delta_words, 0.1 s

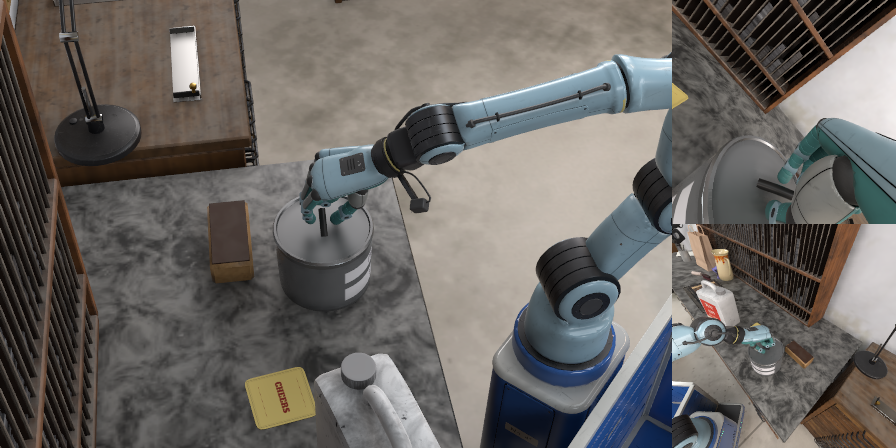R -41 1228 1186, -26 94 22, -96 -22 -16, 12, tips 18 35 148, 18 77 149, 7 52 88, -12 48 79, -26 46 71. Camera 1378, -1 72 69, 100 2 0

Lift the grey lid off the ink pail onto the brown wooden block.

R right 0 close 6t500504500i500495500m500500500r500501500l501500500
